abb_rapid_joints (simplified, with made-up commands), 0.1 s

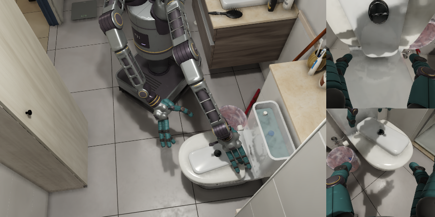R joints -31 95 10 71 84 18 -57, 497 604 591, -7 76 -65, 100 9 0, 200, tips 0 -116 232, 37 164 206, 0 113 235, -37 164 206. L joints 39 73 -44 55 7 43 -1, 385 948 555, -32 24 -92, -64 -77 2, 198, tips 0 115 232, 37 -161 209, 0 -112 235, -37 -161 209. Torso joints 17. Camera 1177 1089 2260, -37 -34 -86, -61 79 -5
T_ROB_R: MoveAbsJ [-31.4,95.4,9.8,71.1,84.2,17.8,-57.4], v10, fine, tool0;
T_ROB_R: g_MoveTo 199.8;
T_ROB_R: Set_thumb [0.0,-115.5,231.9];
T_ROB_R: Set_index [36.8,164.2,206.3];
T_ROB_R: Set_middle [0.0,112.5,234.5];
T_ROB_R: Set_ring [-36.8,164.2,206.3];
T_ROB_L: MoveAbsJ [39.4,72.8,-43.7,54.9,7.0,43.0,-0.6], v10, fine, tool0;
T_ROB_L: g_MoveTo 198.1;
T_ROB_L: Set_thumb [0.0,114.8,232.0];
T_ROB_L: Set_index [36.8,-161.3,209.3];
T_ROB_L: Set_middle [0.0,-111.6,234.6];
T_ROB_L: Set_ring [-36.8,-161.3,209.3];
Set_torso [17.1];

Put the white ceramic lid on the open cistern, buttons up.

T_ROB_R: MoveAbsJ [-31.4,95.4,9.7,71.0,84.1,17.9,-57.2], v10, fine, tool0;
T_ROB_R: g_MoveTo 199.9;
T_ROB_R: Set_thumb [0.0,-115.8,231.9];
T_ROB_R: Set_index [36.9,164.2,206.2];
T_ROB_R: Set_middle [0.0,112.8,235.1];
T_ROB_R: Set_ring [-36.9,164.2,206.2];
T_ROB_L: MoveAbsJ [41.8,76.4,-42.9,51.4,7.1,41.6,-0.2], v300, fine, tool0;
T_ROB_L: g_MoveTo 196.7;
T_ROB_L: Set_thumb [0.0,114.5,231.6];
T_ROB_L: Set_index [36.9,-164.9,205.8];
T_ROB_L: Set_middle [0.0,-110.6,234.6];
T_ROB_L: Set_ring [-36.9,-164.9,205.8];
